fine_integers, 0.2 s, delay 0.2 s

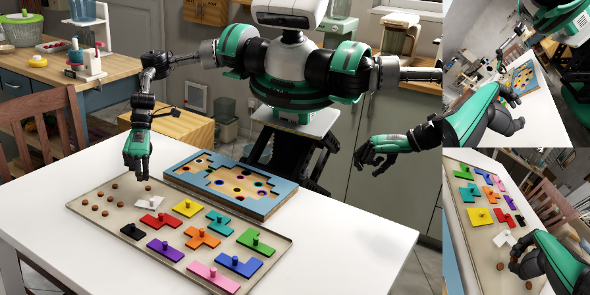R 576 -214 65, 1 0 -100, 85 52 1, 11, tips 15 33 125, 23 56 125, 7 61 125, -10 41 62, -22 39 56. L 322 365 164, 6 -28 -96, -18 94 -28, 26, tips 15 -26 124, 23 -67 125, 6 -67 125, -10 -40 67, -21 -39 60. Base. Camera 1394 571 737, -75 -47 -46, -55 84 3
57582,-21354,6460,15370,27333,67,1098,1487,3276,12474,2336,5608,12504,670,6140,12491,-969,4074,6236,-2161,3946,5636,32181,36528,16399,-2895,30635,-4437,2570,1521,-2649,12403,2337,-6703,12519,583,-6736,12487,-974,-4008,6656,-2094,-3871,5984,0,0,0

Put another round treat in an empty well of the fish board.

51162,-13530,7683,15291,27469,48,0,1562,3514,12348,2302,5467,12454,665,5994,12436,-972,4114,6293,-2111,3939,5704,32196,36528,16398,-2896,30635,-4435,2614,1531,-2617,12410,2336,-6723,12523,581,-6756,12494,-978,-4011,6673,-2068,-3872,5985,9,12,3
